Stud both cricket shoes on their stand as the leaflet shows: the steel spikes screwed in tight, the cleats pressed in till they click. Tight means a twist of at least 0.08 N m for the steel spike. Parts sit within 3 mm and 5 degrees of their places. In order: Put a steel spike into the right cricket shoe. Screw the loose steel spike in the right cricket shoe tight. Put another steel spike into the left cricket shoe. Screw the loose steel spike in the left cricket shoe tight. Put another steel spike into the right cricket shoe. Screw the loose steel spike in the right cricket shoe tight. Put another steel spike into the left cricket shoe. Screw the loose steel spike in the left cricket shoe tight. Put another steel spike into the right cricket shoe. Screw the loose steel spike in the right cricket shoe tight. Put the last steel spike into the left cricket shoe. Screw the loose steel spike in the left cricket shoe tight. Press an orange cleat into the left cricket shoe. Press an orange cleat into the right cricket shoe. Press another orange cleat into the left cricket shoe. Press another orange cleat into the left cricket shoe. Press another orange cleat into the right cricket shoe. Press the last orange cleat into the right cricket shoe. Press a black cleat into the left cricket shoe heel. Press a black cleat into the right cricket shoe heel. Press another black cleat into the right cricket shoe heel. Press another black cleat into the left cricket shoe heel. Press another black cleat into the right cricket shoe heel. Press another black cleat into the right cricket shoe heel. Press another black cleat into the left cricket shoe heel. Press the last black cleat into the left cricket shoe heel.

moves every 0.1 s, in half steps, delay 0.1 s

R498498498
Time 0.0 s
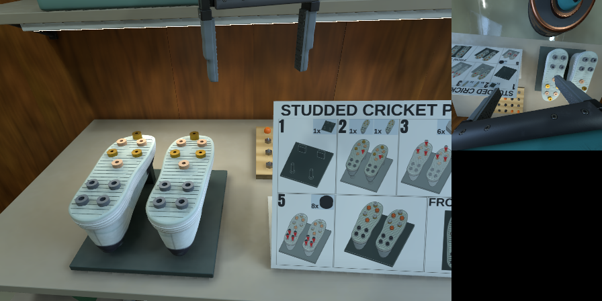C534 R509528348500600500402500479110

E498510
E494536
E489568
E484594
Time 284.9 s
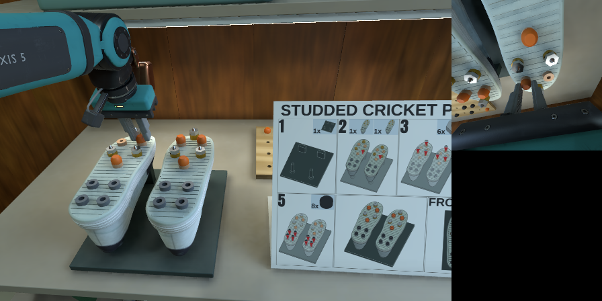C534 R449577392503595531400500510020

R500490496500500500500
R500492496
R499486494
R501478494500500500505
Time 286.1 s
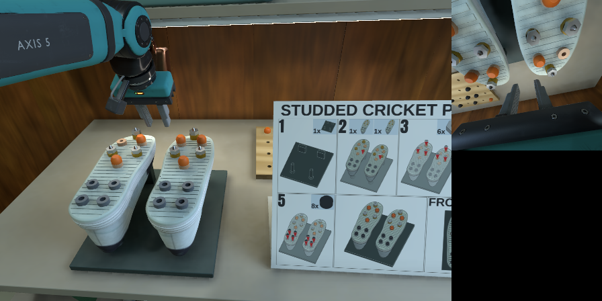C534 R460574401504593537401500510031

R592542573
R596540571502498500500
R599540565500498500500
R600544563
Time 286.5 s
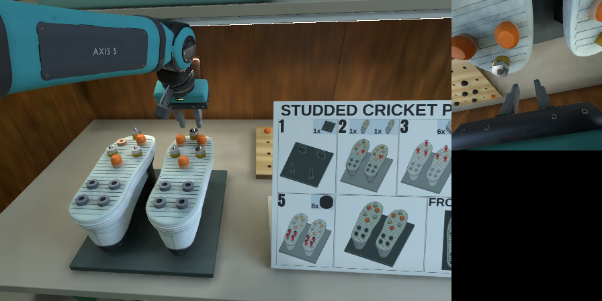C534 R477582415504592539400500509031

R600546561498500500500
R598546562
R596544564498500500500
R596542566496500500500
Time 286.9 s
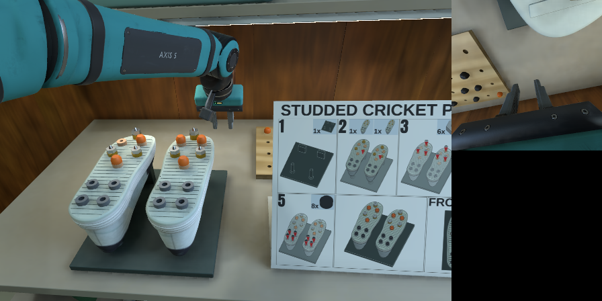C534 R496592427503592538400500509031

R594540568494500501500
R592538568494500499500
R584532565494502499500
R575524556494502499500
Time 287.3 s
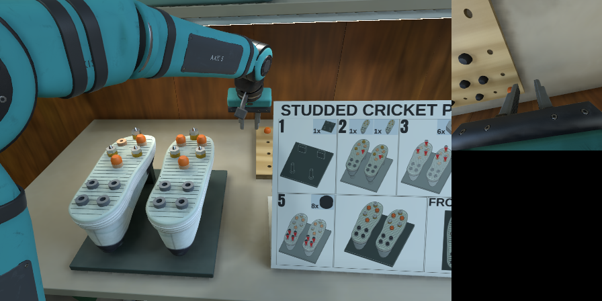C534 R515600441502594535400499508031

R556514543
R537506529498500498500
R517498514
hold
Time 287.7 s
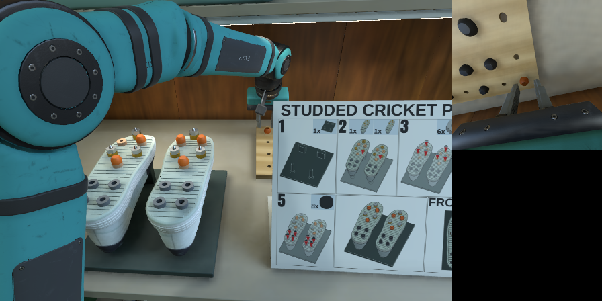C534 R527604450503595531400500509031

R500496500500500500500
R500498498
R500498498
R500502498
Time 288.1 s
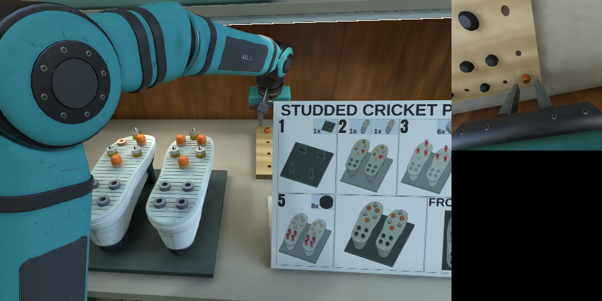C534 R527604451503595531400500509031

R498510502
R499518506
R499520506
R500516504
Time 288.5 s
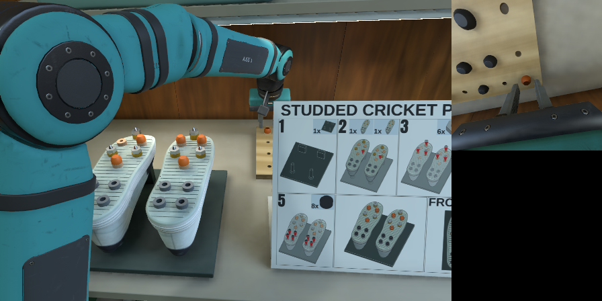C534 R528606452503595531400500509031

R500512502
R500506502
R498502500
hold
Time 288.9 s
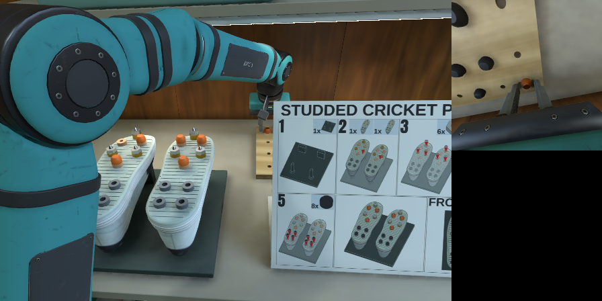C534 R528610452503595531400500509031

R498498498500500500478
hold
hold
hold
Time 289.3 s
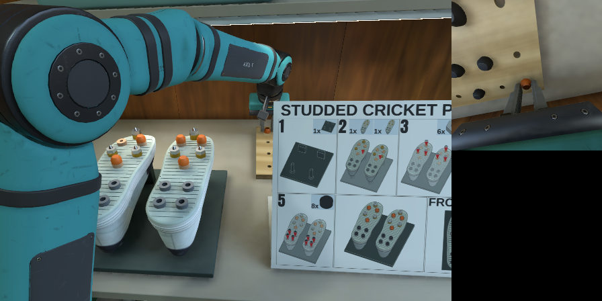C534 R528610453503595531400500509020

R500490498
R500476498
R500472498
R498480498
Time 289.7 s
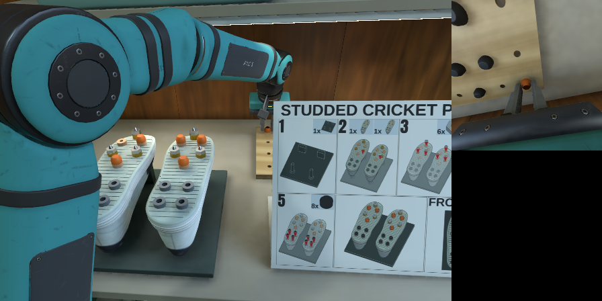C534 R528608453503595531400500509020

hold
hold
hold
R491492491
R480488482
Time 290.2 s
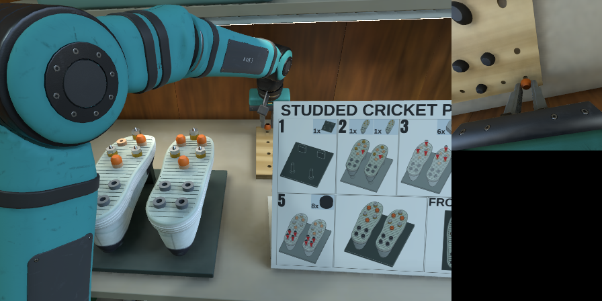C534 R528606453503595531400500509020

R461478465504500500500
R443470451506500499500
R426462437508498499500
R415460430506498499500
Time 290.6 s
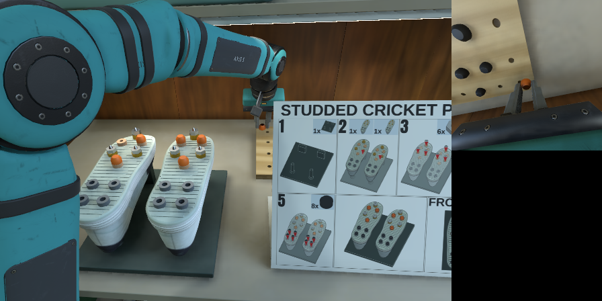C534 R522604447503594533400500509020

R411458428506500501500
R409456427506500501500
R409454430
R409452430504500500500
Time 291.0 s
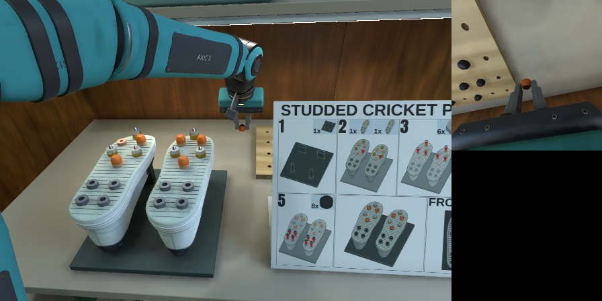C534 R505596434503593537400500509020

R410450432504500500500
R408450432
R406452434
R406454434502500500500
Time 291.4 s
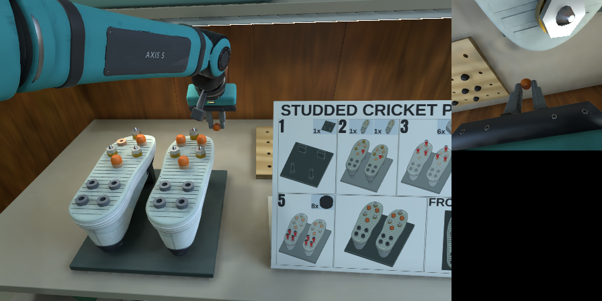C534 R488587421504592540400500509020

R408456432
R407456428500500500500
R407456430496500500500
R406454434494500501500
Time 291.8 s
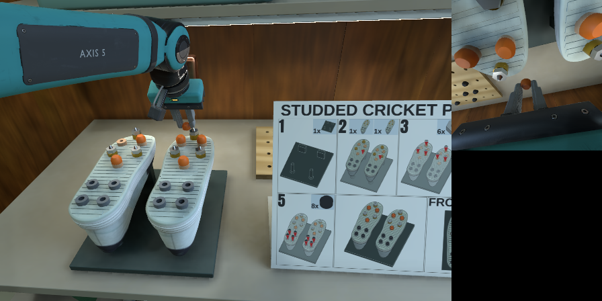C534 R470579409504591540400501509019

R404454441492500501500
R403458447490500503500
R407474457490500503500
R416492464490500503500
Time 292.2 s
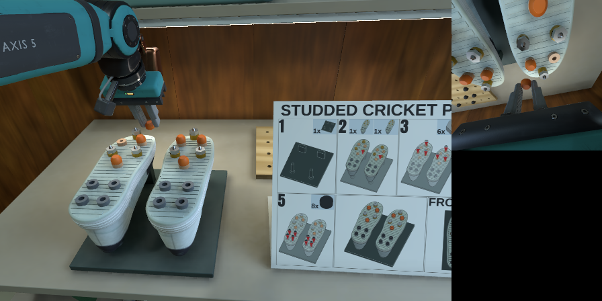C534 R452571397505593536400501510020

R435504472492500503500
R456508482494498503500
R477506490
R492502497498500502500
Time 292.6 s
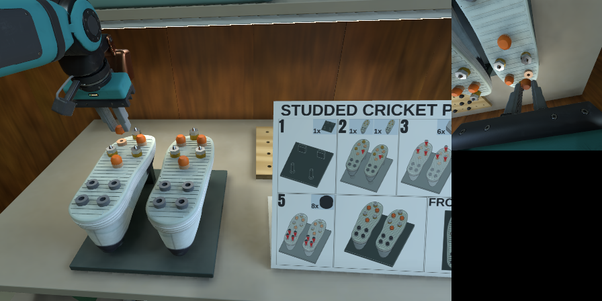C534 R439571392504595532400501509020

hold
hold
hold
hold
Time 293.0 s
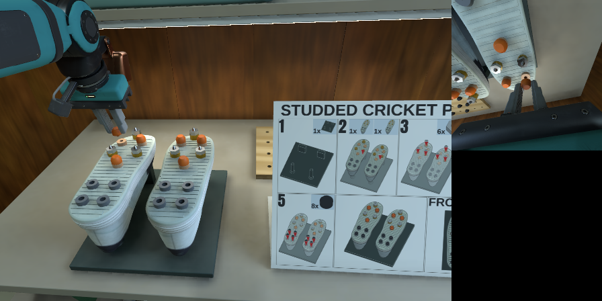C534 R438571391503595531400500509020

R500504502
R501508506
R503512506
R502512504
R502510502
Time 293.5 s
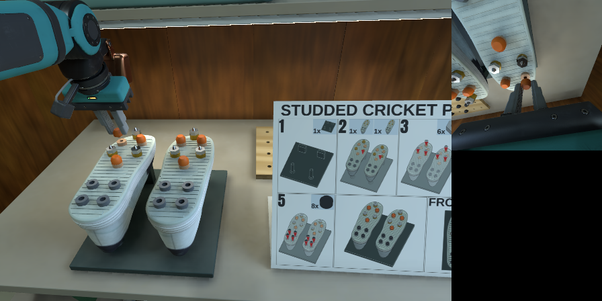C534 R438573392503595531400500509020

R500508500
R500506498
R500506498
R500508498
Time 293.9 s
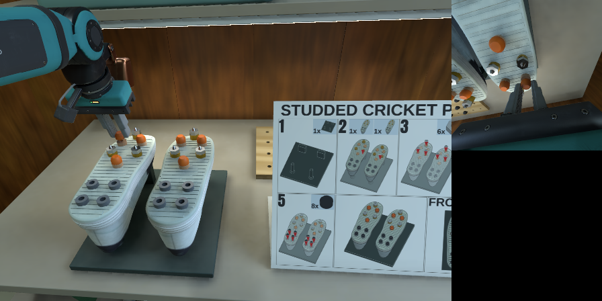C534 R438575393503595531400500509019

R500510498
hold
hold
R500506498
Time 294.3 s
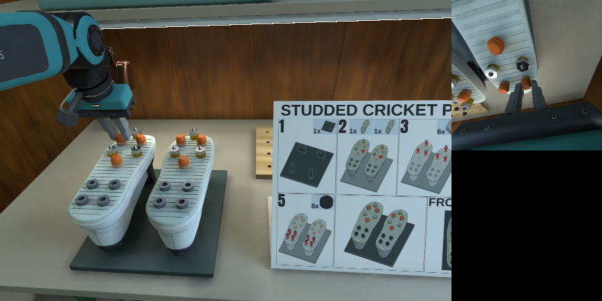C534 R438576393503595531400500509020

R500512498
R500518498
R500522498
R500522498
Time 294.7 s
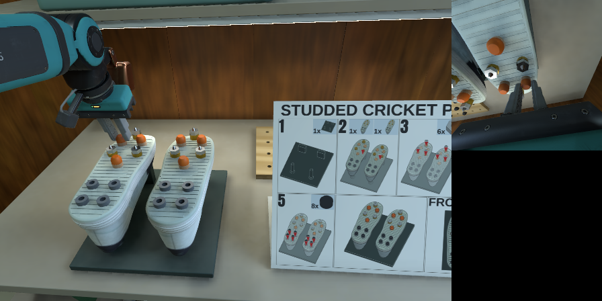C534 R438577393503595532400500509019

R500520498
R500512498
R500504498496500500504
R500498498
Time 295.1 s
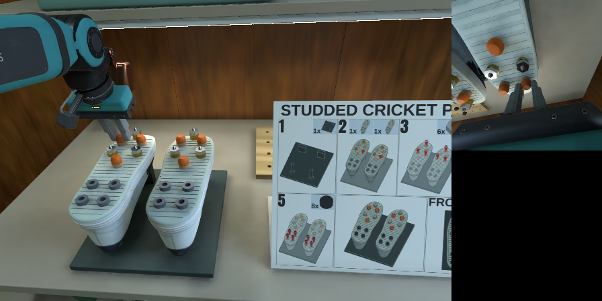C534 R438577393503595532400500509019

R500494498
R500492498
hold
hold
R500490498502500500510
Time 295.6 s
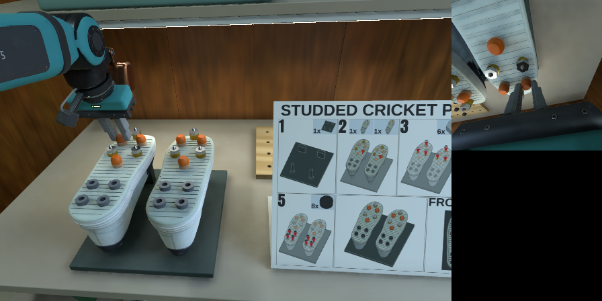C534 R438577393503595530400500509020

R500490498502500500507
R500492496
R500494496
R499486494
